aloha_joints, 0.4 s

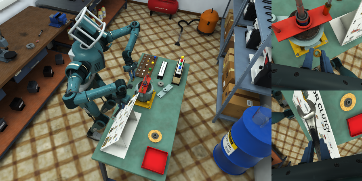R joints 128 64 -111 100 -72 100 -44, 430 -346 1101, 0 0 -100, 98 -20 0, 17. L joints 108 39 -109 132 -111 59 62, 390 57 974, 38 -30 -87, -63 -78 0, 19. Torso joints 384. Base. Camera 699 -1060 2150, -16 63 -76, 96 29 4
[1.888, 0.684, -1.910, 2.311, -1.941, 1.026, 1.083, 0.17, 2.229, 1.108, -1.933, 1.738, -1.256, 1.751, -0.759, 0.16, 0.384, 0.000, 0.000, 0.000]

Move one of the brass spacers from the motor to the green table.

[1.590, 0.554, -2.044, 2.261, -2.368, 0.947, 1.165, 0.00, 2.227, 1.109, -1.932, 1.739, -1.257, 1.751, -0.759, 0.00, 0.385, 0.000, 0.000, 0.000]
